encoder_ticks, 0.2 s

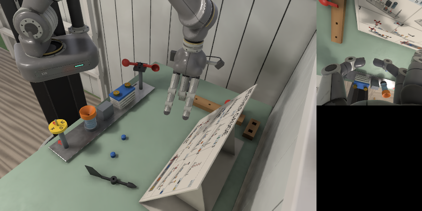R joints -68 33 -33 98 4 65 57, 469 384 180, 0 0 -100, 67 -74 0, 19, tips 0 -22 158, 30 123 159, 0 20 160, -30 122 159. Torso joints 758. Base. Camera 937 -4 665, -63 38 -68, 48 88 4
1276,2423,1676,3162,2088,2787,2698,19,0,-22,158,30,123,159,0,20,160,-30,122,159,758,0,0,2048

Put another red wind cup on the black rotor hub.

1276,2423,1676,3163,2089,2786,2698,19,0,-22,158,30,125,156,0,19,160,-30,125,156,758,30,1,2102
